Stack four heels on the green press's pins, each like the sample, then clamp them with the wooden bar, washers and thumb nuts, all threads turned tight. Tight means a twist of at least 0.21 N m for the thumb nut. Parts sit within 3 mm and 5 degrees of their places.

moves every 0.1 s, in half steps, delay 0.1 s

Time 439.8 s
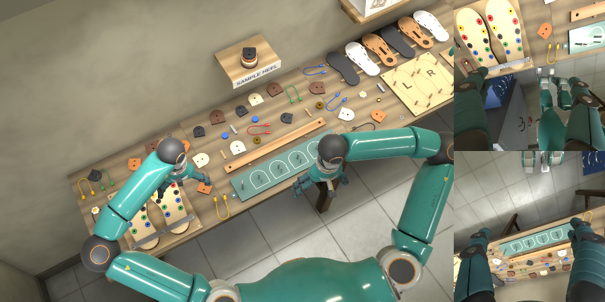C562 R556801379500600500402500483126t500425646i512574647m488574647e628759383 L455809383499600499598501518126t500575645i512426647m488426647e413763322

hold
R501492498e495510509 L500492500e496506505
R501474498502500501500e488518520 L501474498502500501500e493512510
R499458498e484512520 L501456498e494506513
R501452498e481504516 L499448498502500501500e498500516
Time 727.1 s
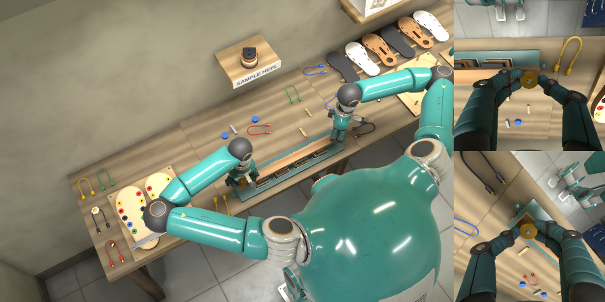C562 R583846449501600500476501403020t500478645i512514646m488515646e655794463 L499847403500600500409500459024t500523645i512483647m488481648e444784353

Rt500516494 L498500499i500506500m500501499
Lt500494498i500505498m500507497
Lt500485495i500511495m500514495
Lt500478491i500517492m500520492
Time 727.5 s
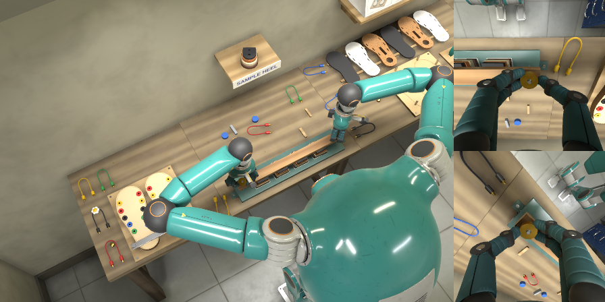C562 R583846449501600500476500403020t500478645i512514646m488515646e655794463 L499847403500600500409500459020t500521645i512485647m488482647e444784352

Lt500479491i500518492m500521492
R500498500500508500500 L497498501500510500500t500479491m500521492
R500500500500544500500 L497498501500552500500
R500500500500580500500 L500498500500592500500e500492500
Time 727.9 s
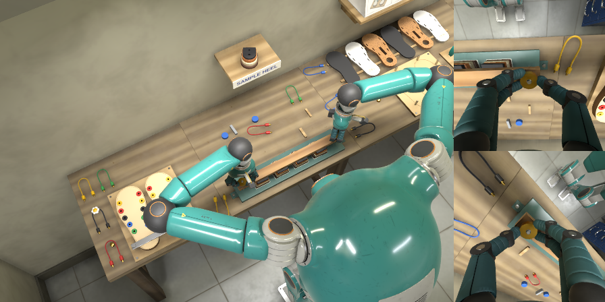C562 R583846449501600500462500407020t500478645i512514646m488515646e655794463 L499847403501600500403501474018t500519645i512486646m488482647e444784352

R500500500498596499500 L500498500502610501500
R500500500498598499500e499498502 L500500500502612501500t500482492i500515493m500518493
R500500500500598500500 L500500500499612502500t500486494i500512495m500515494
R501500498500598500500 L500498500499612502500m500515495
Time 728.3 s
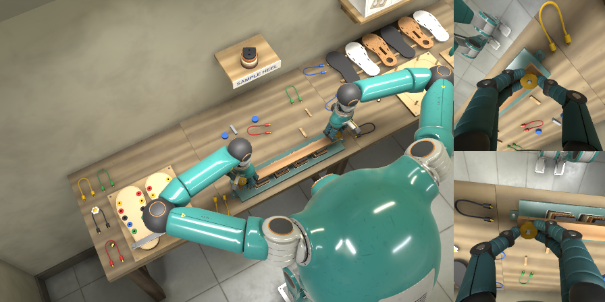C562 R583846449501600500410501456020t500478645i512514646m488515646e655794464 L498847403500600500416500554019t500520645i512486646m488483647e444783352

R501500498500600500500 L500498500500612500500e500492500
R501500498500590500500t500517494i500487495m500485495 L500500500500612500500i500511496
R501500498498554499500t500519493i500485494m500483494 L502500501502612501500
Rt500521491i500484493m500481492 L503498499502614501500
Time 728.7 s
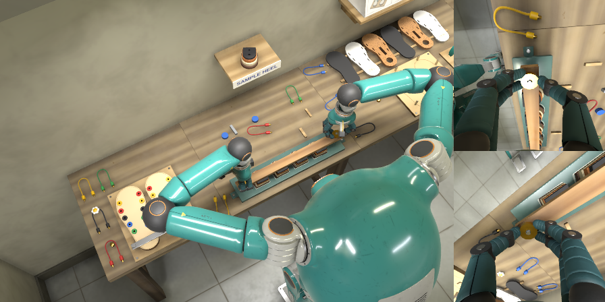C562 R582846449501600500401501515019t500478645i512513646m488516647e655796463 L498848404500600500484500599019t500521645i512486646m488483647e444783352

R503500499500502500500t500522491i500484493m500479491 L501498498500614500500e500494500
L503500499500612500500t500482493i500513495m500516494
L503500499500612500500t500479491i500514494m500517493
L504498498500614500500t500477490i500516493m500519492e502494501
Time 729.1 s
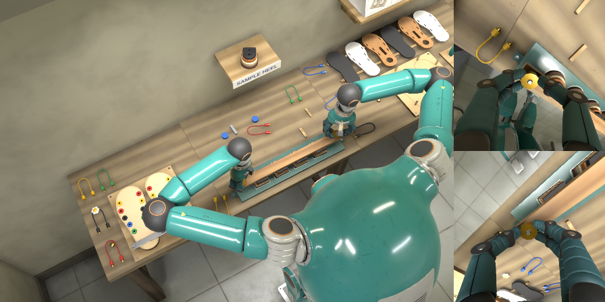C562 R583846449500600500401500516018t500479645i512513646m488516647e655796463 L498848404501600500564499577019t500521645i512487646m488483647e444782352

L502498497500612500500
L502500497500612500500
L502500497499612502500
L502500497499614502500e499494502
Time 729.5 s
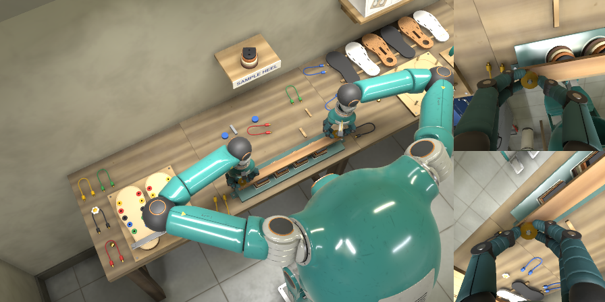C562 R583846449500600500401500516018t500479645i512513646m488516647e655795463 L498848404500600500600500503018t500520645i512486646m488484647e444782353

L500498496500614500500
L500498496500612500500
L500500496500612500500
L499500494500602500500
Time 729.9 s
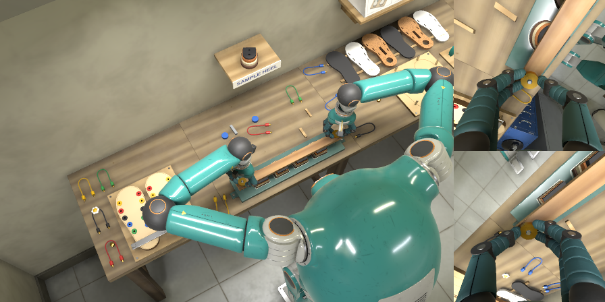C562 R583846449500600500401500516018t500479645i512513646m488516647e655795463 L499848404501600500569500427018t500520645i512486646m488483647e444782353

L499498494499562502500
hold
hold
R501500498500508500500 L498500496500506500500
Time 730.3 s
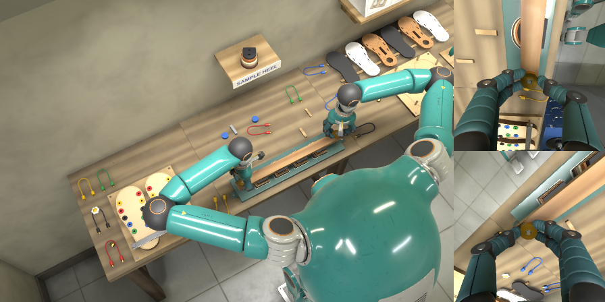C562 R583846449500600500401500516018t500479645i512513646m488516647e655795463 L499848404500600500546500411018t500520645i512486646m488483647e444782353

R501500498498542499500 L498500496500542500500e499490497
R501500498498572499500 L498498496500572500500
R503500499501556498500 L498498496499554502500
R503498499501522498500
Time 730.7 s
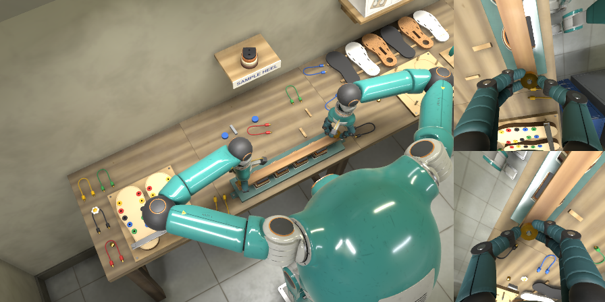C562 R582846449501600500413500550018t500479645i512512646m488516647e655796463 L499848404501600500512500401018t500520645i512486646m488483647e444781353

L498500496500504500500
hold
hold
R502500501500542500500m500478490 L498500496499542502500
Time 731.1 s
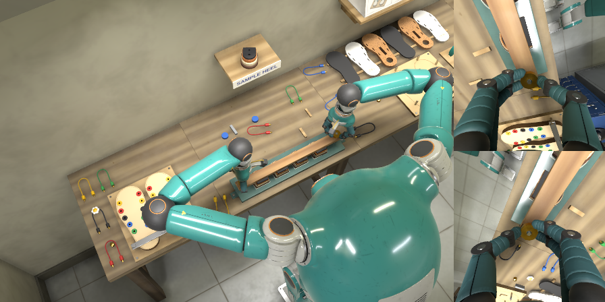C562 R582846449501600500414501551018t500479645i512512646m488516647e655796463 L499848404501600501510501401018t500520645i512486646m488483647e444781353

R502500501500578500500 L498500496499576502500
R503500499500560500500 L497500498499558502500
hold
Rt500520492i500489495m500475489 L497498498
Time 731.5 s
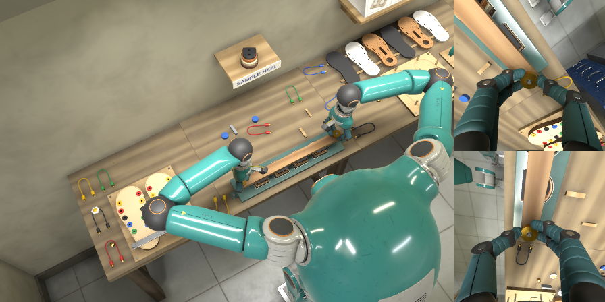C562 R582846448500600500439500579016t500480645i512510645m488518647e655797463 L499848404501600501473501404018t500520645i512486646m488483647e444781353

hold
hold
L497500498499542502500
L497500498499578502500m500521491
L497498498500558500500e500492496
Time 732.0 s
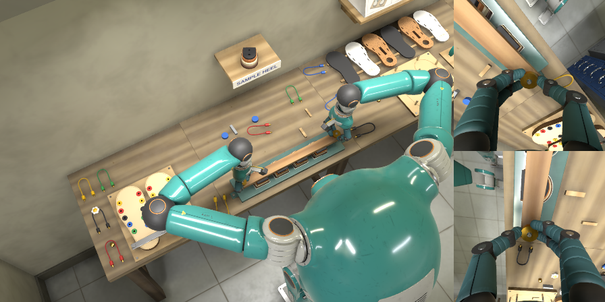C562 R582846448500600500439500579016t500480645i512510645m488518647e655797463 L499848404501600500453501412018t500520645i512486646m488483647e444781353

R505498503499500497500
hold
L498500499499500502500
R508500503500500500500
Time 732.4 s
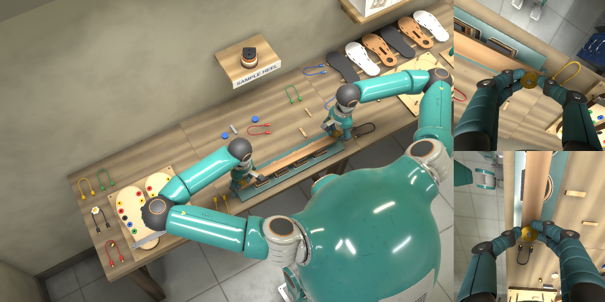C562 R582846448501600500439501580016t500480645i512510645m488518647e654797463 L499848403501600501439501421018t500520645i512486646m488483647e444780353

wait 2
Rt500515494i500492497m500480492 Lt500484494i500513496m500516494
Rt500505498i500497499m500493498 L498502499t500494498i500504498m500506498
R506502502t500499500i500501500m500501500 Lt500501500i500499500m500499500
Rt500498500i500502500m500502500 Lt500502500i500498500m500498500
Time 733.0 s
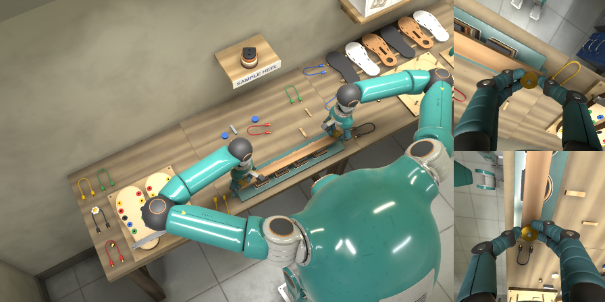C562 R582846448500600500440500580019t500479645i512511646m488519647e655797463 L499848403501600500439501421021t500521645i512484647m488481647e444780353

Rt500497500i500503500m500502500 Lt500503500i500497500m500497500
R505500503501494498500t500496500i500504500m500503500 L498500499500494500500t500504500i500497500m500497500
R504500505501466498500t500493500i500515500m500507499 L500498500500458500500t500507500i500490499m500492499
R504498505500436500500t500503501i500499501m500498499 L500498500500420500500t500504500i500489499m500492499
